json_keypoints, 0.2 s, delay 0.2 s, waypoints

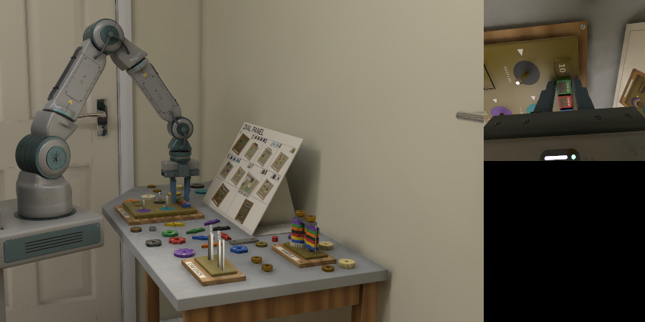R 482 -57 41, 0 0 -100, 94 -35 0, 31. Base. Camera -708 -1624 513, 67 72 -18, 74 -68 1
{"arm": {"points": [482.6, -56.7, 161.1, 458.3, -48.1, 41.2, 506.0, -65.6, 41.1]}, "base": [0.0, 0.0, 0.000]}

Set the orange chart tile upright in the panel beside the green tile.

{"arm": {"points": [486.5, -54.8, 182.5, 460.5, -45.6, 62.7, 511.0, -64.1, 62.4]}, "base": [-0.1, 0.0, 0.000]}
